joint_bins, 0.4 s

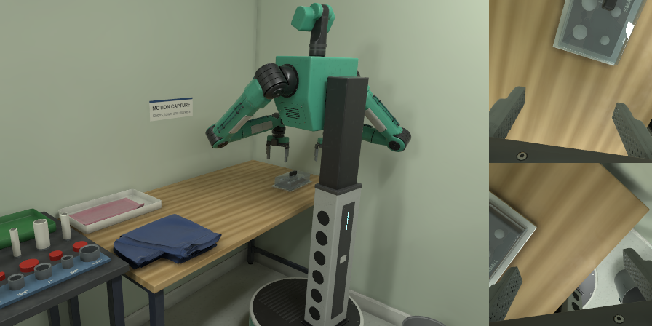R joints -40 28 12 139 26 -95 44, 236 -375 156, 6 -4 -100, -52 -86 0, 110. L joints 47 9 -88 111 48 -100 25, 331 -74 183, 0 0 -100, -95 -30 0, 95. Torso joints 851. Base. Camera -1027 1310 702, 73 -62 -27, -64 -77 3

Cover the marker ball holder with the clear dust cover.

129 128 129 128 129 126 129 254 126 169 137 164 131 126 135 247 128 128 128 128
